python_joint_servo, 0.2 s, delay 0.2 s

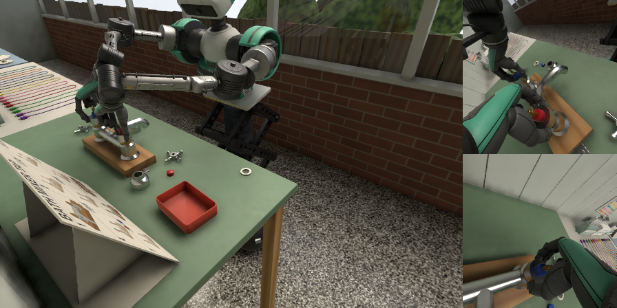R joints 118 21 -102 83 70 -94 101, 618 -93 965, -1 -1 -100, 75 -66 0, 40, tips 17 16 125, 24 72 126, 7 71 126, -10 40 66, -22 39 60. L joints 100 20 -72 48 113 -92 -73, 616 86 964, 0 0 -100, 23 97 0, 40, tips 14 -15 125, 25 -70 126, 6 -71 125, -10 -40 66, -22 -39 60. Torso joints 184. Base. Camera 942 839 1380, -61 -56 -56, -66 75 -4
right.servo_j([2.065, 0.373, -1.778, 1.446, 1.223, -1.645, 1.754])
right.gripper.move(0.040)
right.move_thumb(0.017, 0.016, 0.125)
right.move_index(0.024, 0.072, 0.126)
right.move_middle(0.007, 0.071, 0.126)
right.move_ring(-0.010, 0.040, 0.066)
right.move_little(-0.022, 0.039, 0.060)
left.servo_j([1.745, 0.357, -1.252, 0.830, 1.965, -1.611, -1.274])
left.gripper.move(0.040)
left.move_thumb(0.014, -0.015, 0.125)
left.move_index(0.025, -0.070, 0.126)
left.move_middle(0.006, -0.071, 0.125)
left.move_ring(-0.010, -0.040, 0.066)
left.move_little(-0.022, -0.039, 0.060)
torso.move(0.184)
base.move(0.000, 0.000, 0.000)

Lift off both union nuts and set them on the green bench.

right.servo_j([2.030, 0.646, -1.717, 1.639, 1.269, -1.173, 0.956])
right.gripper.move(0.024)
right.move_thumb(0.016, 0.037, 0.121)
right.move_index(0.023, 0.065, 0.123)
right.move_middle(0.006, 0.062, 0.123)
right.move_ring(-0.010, 0.040, 0.061)
right.move_little(-0.021, 0.040, 0.056)
left.servo_j([1.735, 0.605, -1.321, 1.278, 1.819, -1.234, -0.585])
left.gripper.move(0.024)
left.move_thumb(0.016, -0.037, 0.121)
left.move_index(0.023, -0.061, 0.124)
left.move_middle(0.006, -0.065, 0.123)
left.move_ring(-0.010, -0.040, 0.061)
left.move_little(-0.020, -0.039, 0.056)
torso.move(0.186)
